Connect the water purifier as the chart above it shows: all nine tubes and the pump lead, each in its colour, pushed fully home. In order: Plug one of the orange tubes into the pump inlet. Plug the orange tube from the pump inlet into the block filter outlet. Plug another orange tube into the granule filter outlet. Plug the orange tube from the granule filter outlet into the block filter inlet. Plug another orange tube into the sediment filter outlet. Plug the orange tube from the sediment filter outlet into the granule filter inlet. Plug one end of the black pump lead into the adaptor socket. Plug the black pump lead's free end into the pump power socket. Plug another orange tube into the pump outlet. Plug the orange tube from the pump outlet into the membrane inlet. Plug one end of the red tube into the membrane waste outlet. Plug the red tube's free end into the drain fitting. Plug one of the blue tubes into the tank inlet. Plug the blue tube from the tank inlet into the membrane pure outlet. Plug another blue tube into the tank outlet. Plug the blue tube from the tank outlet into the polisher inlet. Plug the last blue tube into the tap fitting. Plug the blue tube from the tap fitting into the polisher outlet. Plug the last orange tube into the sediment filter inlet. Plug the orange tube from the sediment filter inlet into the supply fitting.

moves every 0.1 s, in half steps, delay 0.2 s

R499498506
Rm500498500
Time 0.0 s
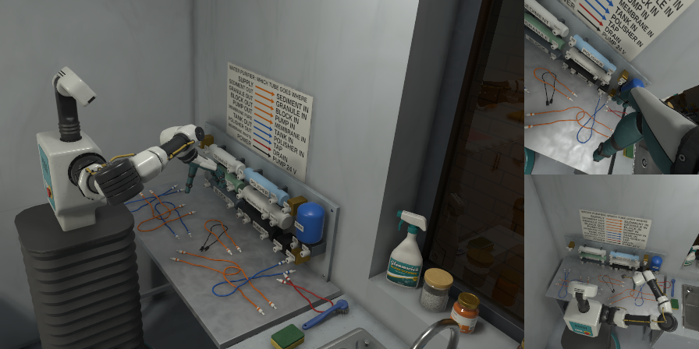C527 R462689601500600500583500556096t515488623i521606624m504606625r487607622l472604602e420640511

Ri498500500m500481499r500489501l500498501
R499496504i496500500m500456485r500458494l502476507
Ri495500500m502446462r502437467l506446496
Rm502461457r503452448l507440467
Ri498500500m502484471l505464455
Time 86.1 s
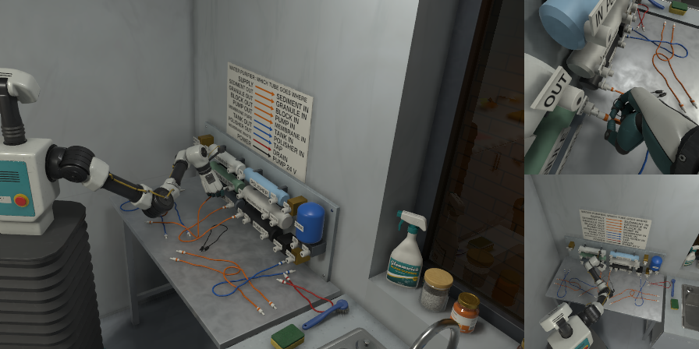C527 R465755711513583554551541425000t516537606i519553608m506545563r490543556l478542551e413726633

R507488495
R507484495
R507484497
R506490501
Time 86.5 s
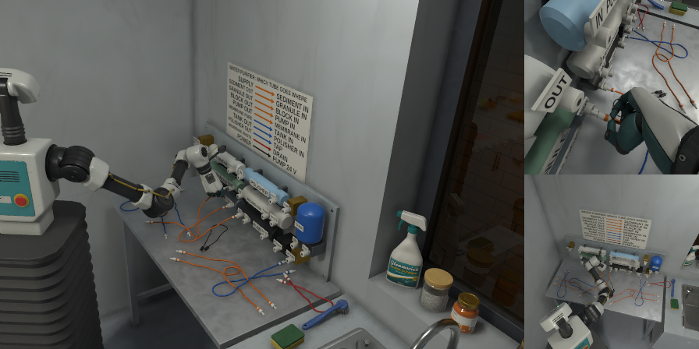C527 R466754710513583554551541425000t516537606i519553608m506545563r490543556l478542551e414725632

hold
R505490503
R505486503
hold
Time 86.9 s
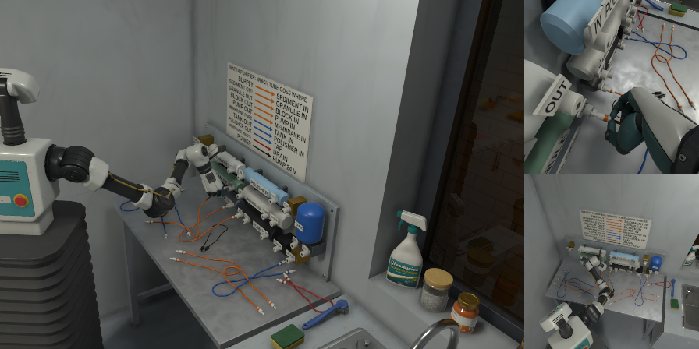C527 R466753710512584554551541425000t516537606i519553608m506545563r490543556l478542551e414725632

R505494503
hold
R505496503
hold
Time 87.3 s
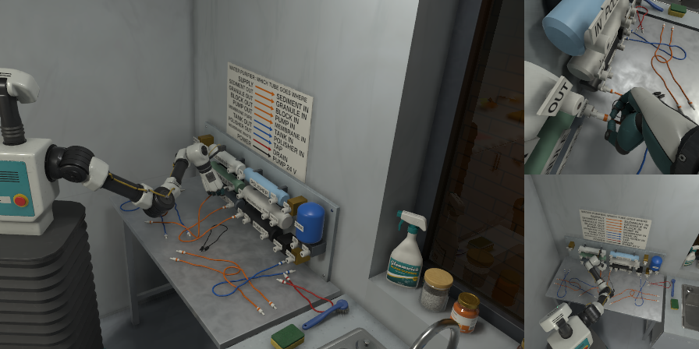C527 R466753710512583554551541425000t516537606i519553608m506545563r490543556l478542551e415725632

hold
R497494497
R488496491
R485506495
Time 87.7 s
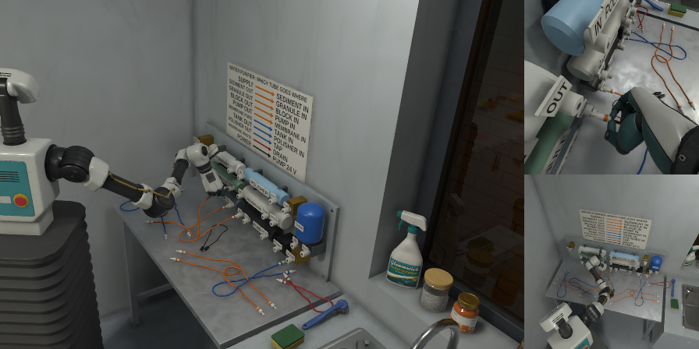C527 R466753710513583554551541425000t516537606i519553608m506545563r490543556l478542551e415725632

R487512501t502508496i502492495
R497508505t501505498i501494497
R505500505
R507494506
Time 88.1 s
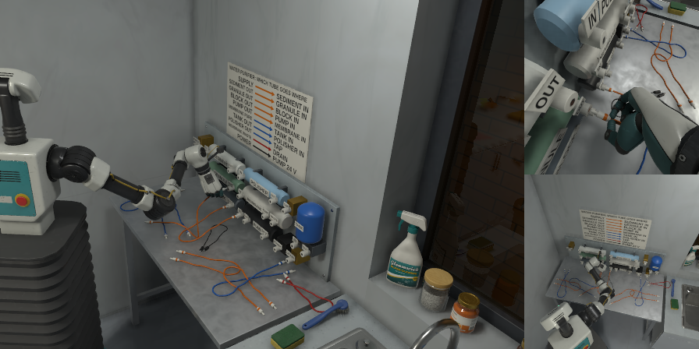C527 R464755709513583554551541425000t517537606i521553609m506545563r490543556l478542551e414726631

R505494503
R504494501
R504494501t502507497i502493496
Rt502508496i502492495
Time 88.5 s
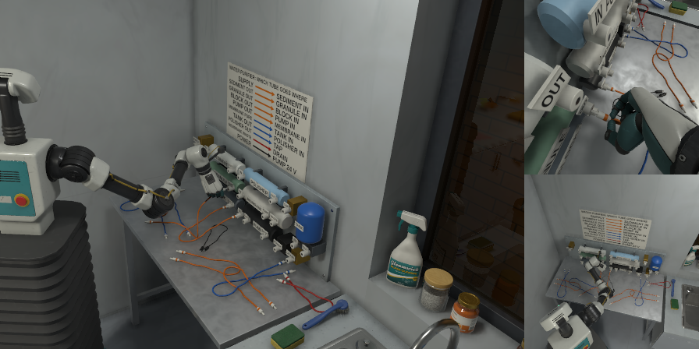C527 R465755710513584554551541424000t516537607i519553609m506545563r490543556l478542551e413726633

Rt502509495i501491494
Rt502510494i501490493
Rt502511494i501489493
R502494500t503512494i503488493
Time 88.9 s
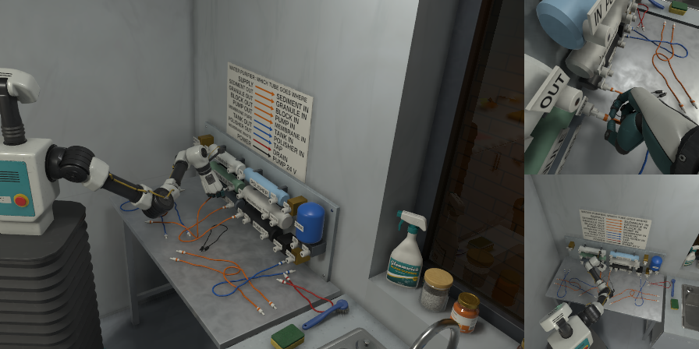C527 R466755710513583554551541425000t516537606i519553608m506545563r490543556l478542551e413726633

R495494495
R488494491
R488498491
R493500494t502509496i502492495
